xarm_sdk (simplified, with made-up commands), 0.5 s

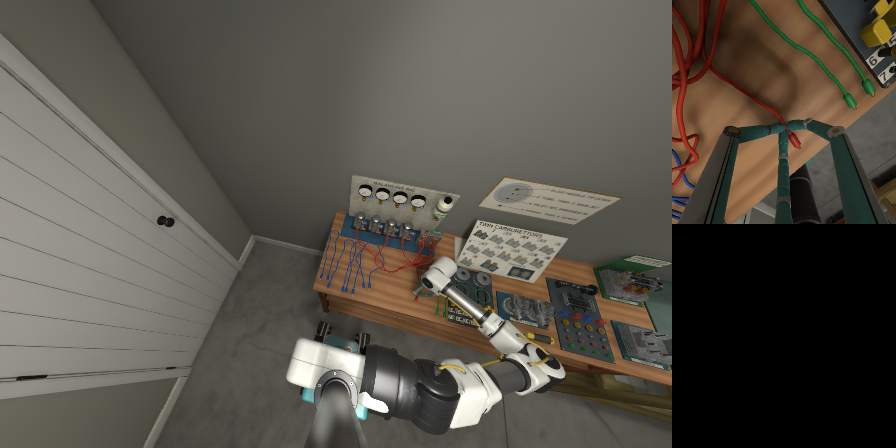R 409 -319 40, -9 2 -100, -97 -21 9, 2, tips 0 -4 200, 10 6 201, -5 2 201. Base. Camera 39 7 1184, 49 13 -86, 25 -97 -1
arm.set_servo_cartesian([409.1, -318.7, 39.5, 175.0, 2.4, -77.8])
arm.set_gripper_position(8)
arm.move_thumb(0.0, -4.5, 199.9)
arm.move_index(9.6, 6.1, 200.9)
arm.move_middle(-5.5, 2.0, 200.6)
base.move(0.0, 0.0, 0.0)

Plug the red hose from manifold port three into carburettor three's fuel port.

arm.set_servo_cartesian([412.0, -310.7, 47.3, 175.2, 2.6, -79.3])
arm.set_gripper_position(184)
arm.move_thumb(0.0, 21.0, 187.9)
arm.move_index(-23.4, -13.3, 182.9)
arm.move_middle(26.5, -15.5, 182.5)
base.move(0.1, 0.0, 0.0)
